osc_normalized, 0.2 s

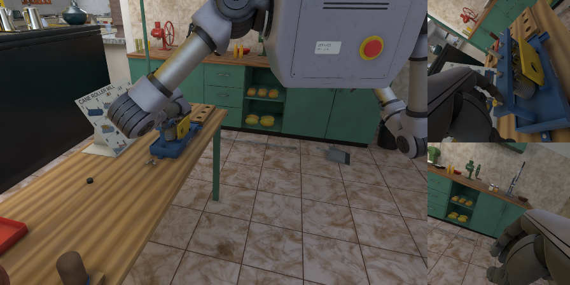R 458 -329 321, 38 15 -92, 87 -41 29, 14, tips 15 32 124, 22 61 125, 5 61 125, -11 40 66, -27 38 60. L 361 486 174, 6 30 -95, -98 -14 -11, 37, tips 15 -12 124, 24 -86 126, 5 -43 74, -11 -40 66, -27 -38 60. Base. Camera -647 264 645, 88 1 -48, 1 -100 1

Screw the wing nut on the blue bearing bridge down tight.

[0.000, 0.000, 0.000, 0.000, 0.000, 0.000, 0.72, 0.000, 0.000, 0.000, 0.000, 0.000, 0.000, 0.000, 0.000, 0.000, 0.000, 0.000, 0.000, 0.000, 0.000, 0.000, -0.051, 0.102, -0.004, 0.000, 0.000, 0.000, 0.28, 0.000, 0.000, 0.000, -0.002, 0.017, -0.001, 0.000, 0.000, 0.000, 0.000, 0.000, 0.000, 0.000, 0.000, 0.000, 0.000, 0.000, 0.000]
